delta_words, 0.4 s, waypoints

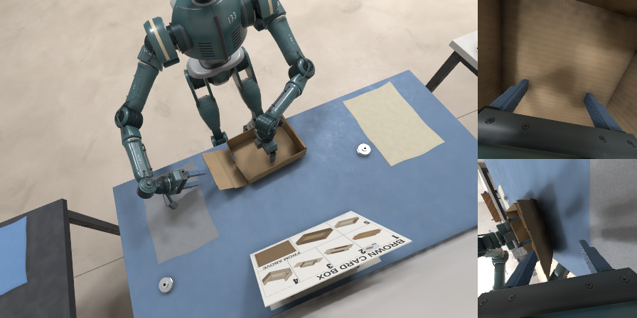R -270 927 353, 73 58 37, -52 82 -24, 75. L 7 981 491, 0 100 0, 45 0 -89, 99. Base. Camera 1776, -10 90 42, 99 11 0

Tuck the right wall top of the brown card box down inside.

R down 6 near 1 ccw 1 L down 11 tipaway 0 open 1 B500500500
